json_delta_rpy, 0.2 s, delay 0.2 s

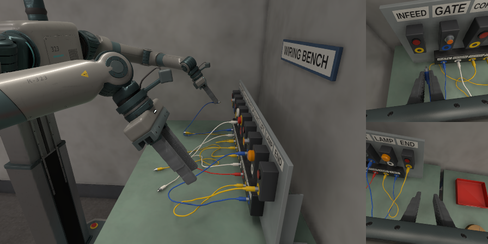R 622 -390 320, 57 1 -82, 2 -100 0, 34. L 688 454 219, 58 4 -81, 7 -100 0, 13. Base. Camera 667 -794 607, -13 91 -38, 99 12 -3

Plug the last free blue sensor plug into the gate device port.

{"right": {"position": {"x": 0.2, "y": -0.4, "z": -0.2}}, "left": {"position": {"x": 19.0, "y": -13.8, "z": -9.8}, "rotation": {"roll": -0.2, "pitch": -0.3, "yaw": -1.1}, "grip": 0.00}}
